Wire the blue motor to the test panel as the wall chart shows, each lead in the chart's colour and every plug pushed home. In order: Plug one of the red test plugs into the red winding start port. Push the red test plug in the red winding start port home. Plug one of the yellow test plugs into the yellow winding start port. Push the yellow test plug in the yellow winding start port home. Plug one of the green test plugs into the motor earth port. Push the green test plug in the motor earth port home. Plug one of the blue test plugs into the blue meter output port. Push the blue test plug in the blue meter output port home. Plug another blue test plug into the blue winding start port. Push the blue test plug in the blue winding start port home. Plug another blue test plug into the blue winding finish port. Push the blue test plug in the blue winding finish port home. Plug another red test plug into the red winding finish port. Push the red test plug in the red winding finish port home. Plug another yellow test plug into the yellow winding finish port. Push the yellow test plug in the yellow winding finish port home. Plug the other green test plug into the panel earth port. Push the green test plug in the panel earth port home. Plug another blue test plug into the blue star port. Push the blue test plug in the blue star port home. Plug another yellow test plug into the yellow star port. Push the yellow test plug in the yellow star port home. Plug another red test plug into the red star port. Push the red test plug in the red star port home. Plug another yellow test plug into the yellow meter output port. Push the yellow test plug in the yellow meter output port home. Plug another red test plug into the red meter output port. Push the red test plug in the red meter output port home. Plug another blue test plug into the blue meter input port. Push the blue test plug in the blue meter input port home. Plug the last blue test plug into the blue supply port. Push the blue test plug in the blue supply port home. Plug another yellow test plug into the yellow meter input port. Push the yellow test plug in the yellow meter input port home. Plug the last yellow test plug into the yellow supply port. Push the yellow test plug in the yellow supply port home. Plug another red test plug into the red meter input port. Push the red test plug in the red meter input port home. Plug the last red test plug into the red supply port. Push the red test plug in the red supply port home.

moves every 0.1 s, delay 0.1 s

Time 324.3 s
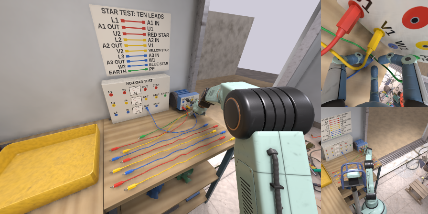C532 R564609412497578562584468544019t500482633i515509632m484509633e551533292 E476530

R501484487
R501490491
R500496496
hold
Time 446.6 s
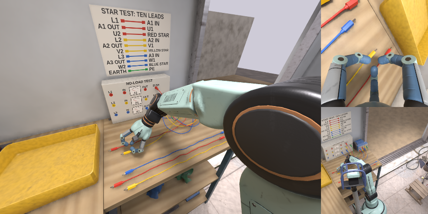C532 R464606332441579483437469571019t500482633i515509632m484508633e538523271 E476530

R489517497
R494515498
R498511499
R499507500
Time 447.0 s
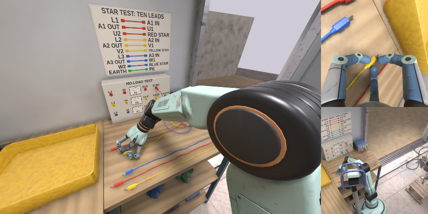C532 R460614330443579480433469568019t500482633i515509632m484508633e535526276 E476530

R500504500500499500500
hold
hold
R500503500500500501500t500505500i496498500m504497500
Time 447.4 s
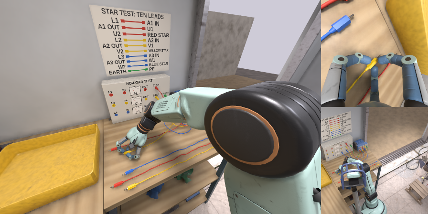C532 R459615330443579479433469567018t500483632i515509632m485509632e534526276 E476530

hold
hold
R499503500t500499500i496498500m500499500
Ri496498501
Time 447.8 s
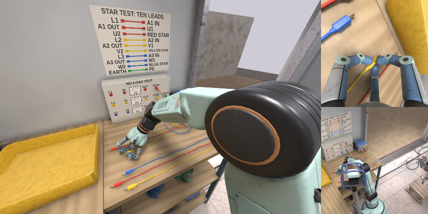C532 R460615330442579479433469567011t500487633i511507632m488508633e534526276 E476530

Ri496498500
Ri496497500
Rt500501500i499499499m501499499
Rt500503499i496498497m503497498
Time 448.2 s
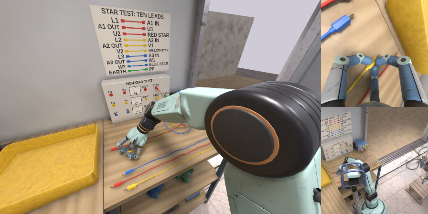C532 R459615330442579479433469567009t500486632i509505633m488508633e534526276 E476530

Rm504497497
R499502500i496498497
R499499500t500503498i498499499m504496497
R500494500
R503484501i500500501
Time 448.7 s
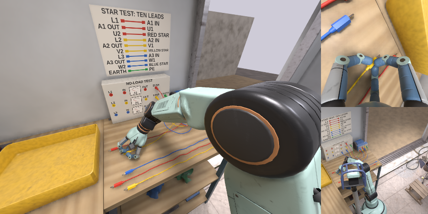C532 R459615330442579479433469567007t500486632i506504630m488508632e534526276 E476530

R506476502i501501502m503496498
R506475502
R506479502t500502498
R504488502
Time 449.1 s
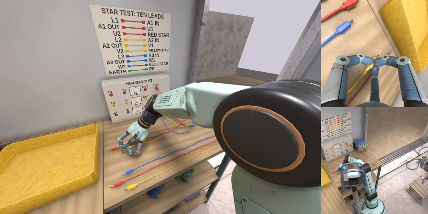C532 R461606331442579480433468567007t500486632i507504632m489508633e536524273 E476530

hold
hold
hold
R502498505500504500500
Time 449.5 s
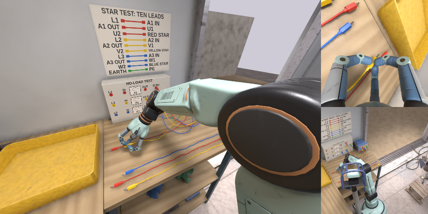C532 R462603331442579479433469567008t500486632i507505632m489507633e537524272 E476530

R504495513500510501500
R507490523500517501500
R511485532500523501500
R513481539500528502500
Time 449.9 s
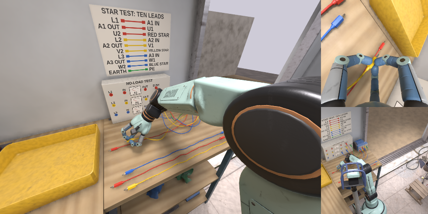C532 R465600339438578491447468579008t500486632i507505632m489507633e538523271 E476530

R514479542500530503500t500504498i500499500m503495497
R514478543501530502500m503495496
R515477544501531502500t500504497m504495496
R515478544501531502500
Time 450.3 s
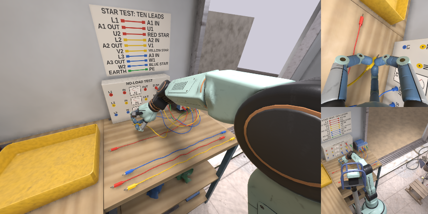C532 R471591358438576518487467594008t500486632i507504632m489507633e540522268 E476530

R515480545502531502500
R514484544502531502500
R514488543502531502500
R514492543503530501500
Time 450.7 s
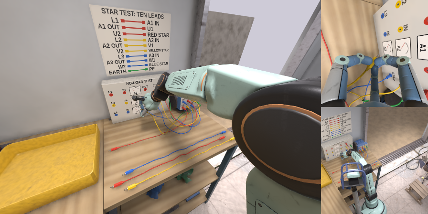C532 R478582378450574546532467589008t500486632i507504632m489507633e540522269 E476530

R512496541503528501500
R507501535502523501500
R503503529502517500500
R500502521502510500500
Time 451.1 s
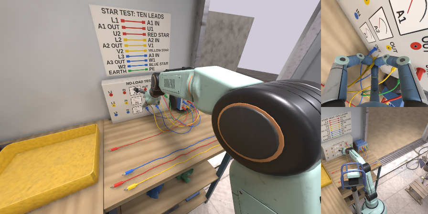C532 R483581395469572563563466570008t500486632i507504632m489507633e537525276 E476530

R498501512
R499501505t500503498m503496497
Rm502496497
hold
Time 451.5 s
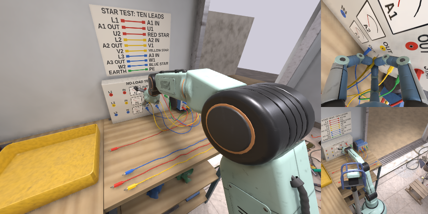C532 R482582400473571565567465566008t500486632i507504632m489507633e535528280 E476530

hold
R497501505
R494502509501500500500
R493502511
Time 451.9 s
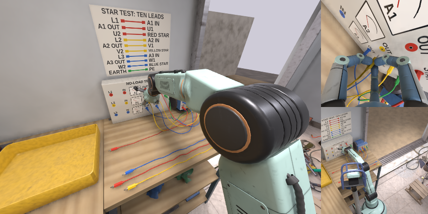C532 R482582402473571565567465566008t500486632i507504632m488507632e534528281 E476530

R494501510501499500500
R496501509
R498500507
hold
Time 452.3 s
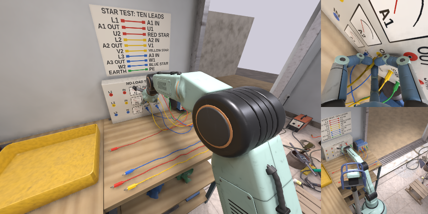C532 R479582406472570566566464566008t500486632i507504632m488507632e532531285 E476530

R499500501
hold
hold
R500500500504499502500m504497497
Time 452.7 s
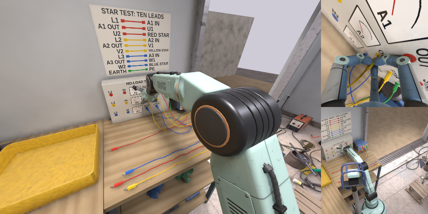C532 R479582406472570566566464566008t500486632i507504632m488507632e532531286 E476530

R500500500509499504500t500506496i497498497m507495495
R500500501509499504500t500507496i493496494m508494494
R499500502507498503500t500505497i496498496m506495496
R498500504505499502500t500506496m507494495
